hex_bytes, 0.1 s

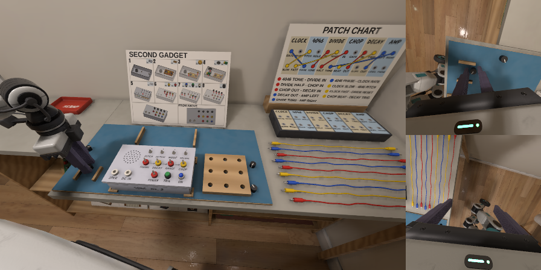R 437 203 22, 0 100 0, 3 0 -100, 128. L -379 429 294, 0 100 0, -24 0 97, 26. Base. Camera 457, 0 70 71, 100 0 0

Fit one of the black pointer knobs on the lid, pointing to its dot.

800800800800800800000800800800800800800FF2800800800
